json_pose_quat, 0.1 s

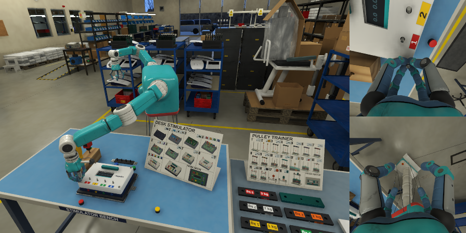R 359 -360 322, -1 0 -100, -100 -1 1, 72, tips 0 -43 123, 43 0 123, 0 43 123, -43 0 123. L 474 645 86, 1 -1 -100, -63 78 -1, 2, tips 0 8 123, 8 0 122, 0 -7 122, -7 0 123. Base. Camera 82 1439 800, -12 -88 -45, -99 15 -2
{"right": {"position": [0.359, -0.360, 0.322], "rotation": [0.003, 0.709, -0.705, -0.002], "gripper": 0.072, "thumb": [0.000, -0.043, 0.123], "index": [0.043, 0.000, 0.123], "middle": [0.000, 0.043, 0.123], "ring": [-0.043, 0.000, 0.123]}, "left": {"position": [0.474, 0.645, 0.086], "rotation": [0.001, -0.335, 0.942, -0.007], "gripper": 0.002, "thumb": [0.000, 0.008, 0.123], "index": [0.008, 0.000, 0.122], "middle": [0.000, -0.007, 0.122], "ring": [-0.007, 0.000, 0.123]}, "base": [0.000, 0.000, 0.000]}

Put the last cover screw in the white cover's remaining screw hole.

{"left": {"gripper": 0.007, "thumb": [0.000, 0.011, 0.123], "index": [0.011, 0.000, 0.122], "middle": [0.000, -0.010, 0.122], "ring": [-0.010, 0.000, 0.123]}}
